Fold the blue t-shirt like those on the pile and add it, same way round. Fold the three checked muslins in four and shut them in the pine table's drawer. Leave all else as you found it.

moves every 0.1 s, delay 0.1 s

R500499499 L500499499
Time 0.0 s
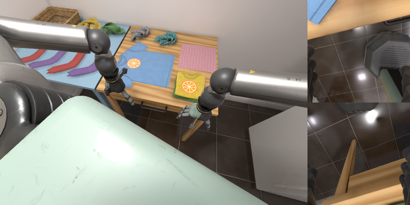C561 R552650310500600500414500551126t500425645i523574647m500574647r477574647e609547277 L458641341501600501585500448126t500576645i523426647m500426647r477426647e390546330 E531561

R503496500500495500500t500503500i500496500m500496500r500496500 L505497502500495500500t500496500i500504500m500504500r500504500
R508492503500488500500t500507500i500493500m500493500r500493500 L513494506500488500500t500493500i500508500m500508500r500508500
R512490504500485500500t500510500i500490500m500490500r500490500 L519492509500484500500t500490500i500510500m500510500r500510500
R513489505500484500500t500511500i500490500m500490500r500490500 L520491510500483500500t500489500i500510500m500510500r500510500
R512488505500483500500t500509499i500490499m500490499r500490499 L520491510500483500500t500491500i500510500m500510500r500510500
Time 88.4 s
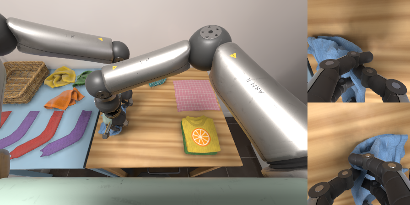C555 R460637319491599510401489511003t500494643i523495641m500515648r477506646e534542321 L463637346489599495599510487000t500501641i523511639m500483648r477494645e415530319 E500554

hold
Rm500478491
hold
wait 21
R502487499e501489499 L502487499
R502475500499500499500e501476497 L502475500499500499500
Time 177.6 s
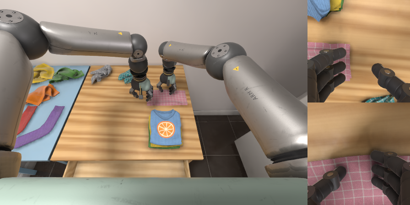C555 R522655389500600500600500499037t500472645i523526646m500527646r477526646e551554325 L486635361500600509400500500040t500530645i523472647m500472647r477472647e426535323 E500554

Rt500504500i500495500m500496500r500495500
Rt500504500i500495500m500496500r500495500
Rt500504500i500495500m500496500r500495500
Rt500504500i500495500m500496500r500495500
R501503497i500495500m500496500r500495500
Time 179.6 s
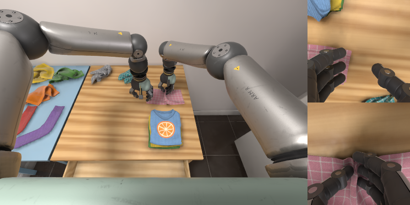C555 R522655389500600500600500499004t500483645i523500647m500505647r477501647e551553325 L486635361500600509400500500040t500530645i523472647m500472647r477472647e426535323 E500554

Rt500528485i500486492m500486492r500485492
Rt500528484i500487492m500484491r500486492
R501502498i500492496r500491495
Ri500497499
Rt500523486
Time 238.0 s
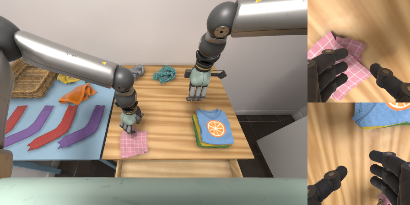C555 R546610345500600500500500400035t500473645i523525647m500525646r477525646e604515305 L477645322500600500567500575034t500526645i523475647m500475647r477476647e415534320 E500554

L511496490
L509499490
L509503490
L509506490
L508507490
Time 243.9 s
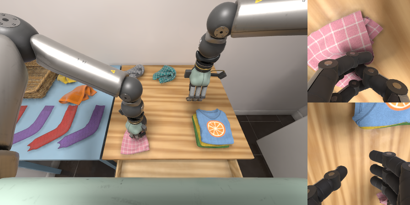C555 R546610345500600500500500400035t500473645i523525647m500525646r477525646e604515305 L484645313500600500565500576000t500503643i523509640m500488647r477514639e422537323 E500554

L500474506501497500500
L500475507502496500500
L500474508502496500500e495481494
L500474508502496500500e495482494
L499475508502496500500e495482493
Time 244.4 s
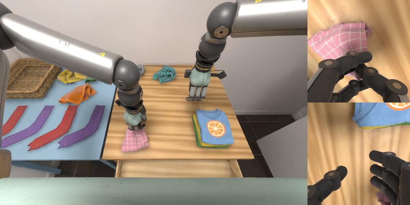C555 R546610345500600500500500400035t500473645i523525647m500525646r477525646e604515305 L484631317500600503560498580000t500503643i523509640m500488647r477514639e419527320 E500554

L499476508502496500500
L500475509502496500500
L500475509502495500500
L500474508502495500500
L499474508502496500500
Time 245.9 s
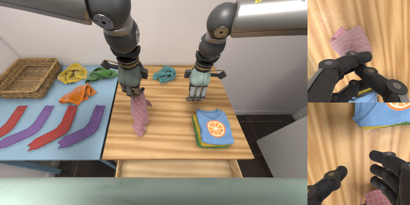C555 R546610345500600500500500400035t500473645i523525647m500525646r477525646e604515305 L485590334501599516532484593000t500503643i523509640m500488647r477514639e416499304 E500554

L500476510503493499500
L500476510503494499500m500523491e504489492
L500476509502493499500e507484487
L501475508502492499500e507484486
L501474507503491498500t500482488i500501500e505489490
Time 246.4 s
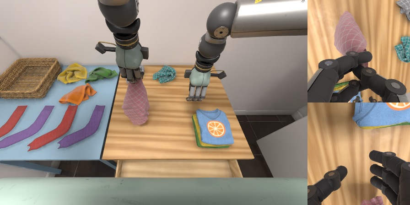C555 R546610345500600500500500400035t500473645i523525647m500525646r477525646e604515305 L485577340500598521519480596000t500497639i523509640m500487649r477514639e417490298 E500554

L500474506503491498500t500488492e503491492
L500474506503491498500m500526489e504490491
L500474507503491498500t500486491i500502500m500528488e508486487
L500480505502493498500t500483489i500504499m500531487e507488488
L500490501t500482489e504495494
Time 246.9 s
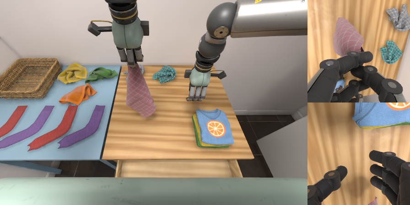C555 R546610345500600500500500400035t500473645i523525647m500525646r477525646e604515305 L486563345500597526502474597000t500497640i523511640m500484650r477514639e420483291 E500554

L500498499500499500500
Lt500483488
Lt500484487
hold
hold
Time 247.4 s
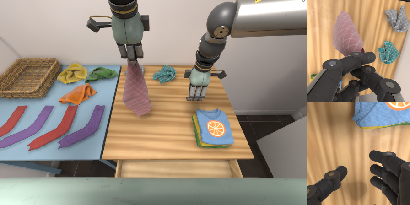C555 R546610345500600500500500400035t500473645i523525647m500525646r477525646e604515305 L486562345500597526500474597000t500495641i523514639m500484651r477514639e421482289 E500554

L498499498
hold
hold
hold
hold
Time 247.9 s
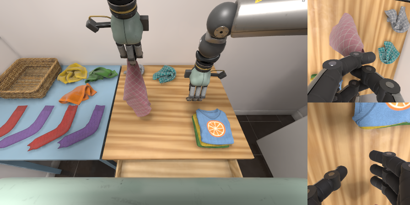C555 R546610345500600500500500400035t500473645i523525647m500525646r477525646e604515305 L485562345500597526500474597000t500495641i523514639m500484651r477514639e420482289 E500554

R498502500500500505500t500499500i500502500m500501500r500501500 Lt500483487
R496504501500500510500t500496500i500505500m500505500r500505500
R496505501500500512500t500492500i500508500m500508500r500508500
R495505501500500512500t500493500
R495505502500500512500r500504500
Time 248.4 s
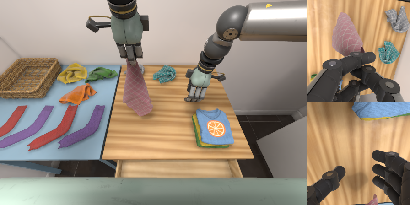C555 R544612346485599500500500400044t500469645i523530647m500531646r477530646e610519303 L485562345500597526500474597000t500495641i523514639m500484651r477514639e420482289 E500554

R495505502500500512500
R494506502501500512500
R494506501501500512500
R495505501500500512500
R495505501500500512500
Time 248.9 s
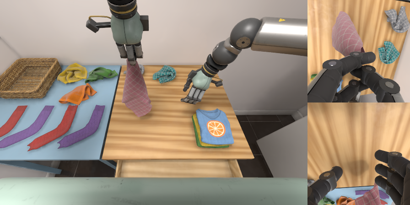C555 R540615347463593500500500400050t500466645i523533647m500533646r477533646e620528298 L485562345500597526500474597000t500495641i523514639m500484651r477514639e420482289 E500554

R494506502500500512500
R494506502500500512500
R495506502500500512500
R494506501500500512500 Lm500533485
R494506501500500513500
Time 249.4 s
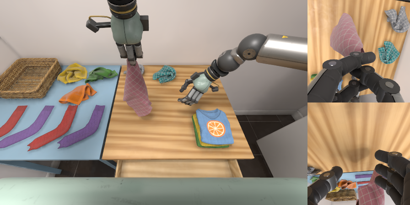C555 R537619349443582500501500400050t500465645i523533647m500533646r477533646e626537294 L485562345500597526500474597000t500495641i523514639m500483652r477514639e420482289 E500554

R495506502500500512500e507513495
R494505502500500512500e504511497
R494505501500500511500
R496503500501501507500
hold
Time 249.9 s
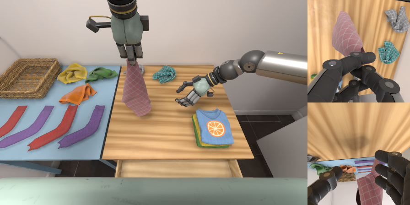C555 R534622350427568499501500400050t500465645i523533647m500533646r477533646e629544291 L485562345500597526500474597000t500495641i523514639m500484652r477514639e420482289 E500554

hold
R499499499
hold
hold
R499500499
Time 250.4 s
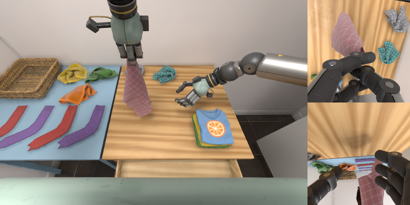C555 R534622350426567500500500400050t500465645i523533647m500533646r477533646e630546290 L485562345500597526500474597000t500494641i523514639m500483652r477514639e420482289 E500554

R498500499
hold
hold
hold
hold
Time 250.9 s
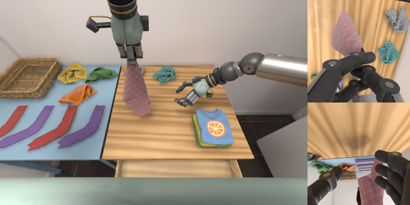C555 R534622350426567500500500400050t500465645i523533647m500533646r477533646e630546291 L485562345500597526500474597000t500495641i523514639m500484652r477514639e420482289 E500554

hold
hold
hold
hold
hold
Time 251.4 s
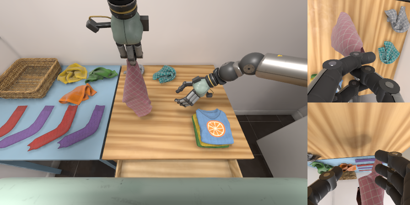C555 R533622350426567500500500400050t500465645i523533647m500533646r477533646e630546291 L485562345500597526500474597000t500494641i523514639m500483652r477514639e420482289 E500554

hold
hold
L499499499500505501500
L499500499500511503500
L499500498500513503500
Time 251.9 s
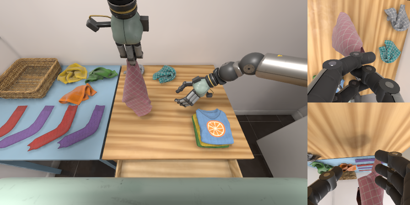C555 R533622350426567500500500400050t500465645i523533647m500533646r477533646e630546291 L485562345500597526505474596000t500495641i523514639m500484651r477514639e420482289 E500554

L499499498500512503500
L498499499500512503500
L499499499500513503500
L499499498500512503500
L499500498500512503500
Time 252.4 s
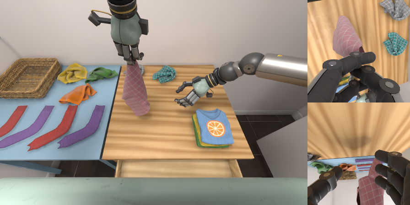C555 R533622350426567500500500400050t500465645i523533647m500533646r477533646e630546291 L485562345500597526530475592000t500495641i523514639m500483652r477514639e421481288 E500554

L499500499500513503500
L499499499500513503500
L499499498500512503500e504496496
L499499498500512503500t500485489
L499499498501512503500
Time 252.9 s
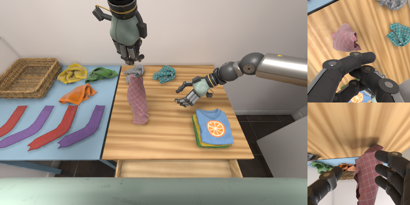C555 R534622350426567500500500400050t500465645i523533647m500533646r477533646e630546291 L486562345500597525552478582000t500493639i523514639m500484651r477514639e421480287 E500554

L498500499501512503500
L498500499500512503500t500512505i500482508m500512495r500482508
L499499499500512503500
L499499499500512503500
R499499499 L499499499500513504500t500507503
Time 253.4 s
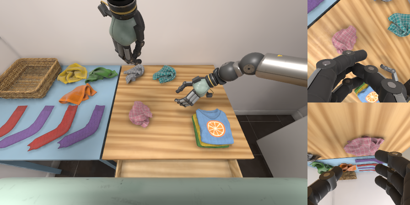C555 R534622350426567500500500400050t500465645i523533647m500533646r477533646e630546291 L485562345500597526571482568000t500500642i523500645m500489650r477500645e422479285 E500554

L499499499500513504500
L499499498500512503500
L499500498500512503500m500505498
L499500499500512503500t500498499i500501500m500505498r500501500
L499499499500512503500
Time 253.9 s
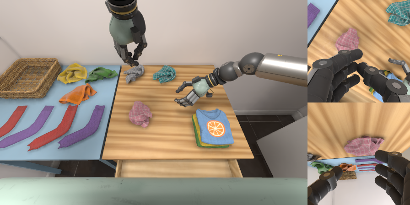C555 R533622350426567500500500400050t500465645i523533647m500533646r477533646e630546291 L485562345500597526587487548000t500506645i523496647m500492648r477496646e423478285 E500554

L499499499500512503500
hold
L498499498500502500500r500499500
hold
Lt500499500i500499500
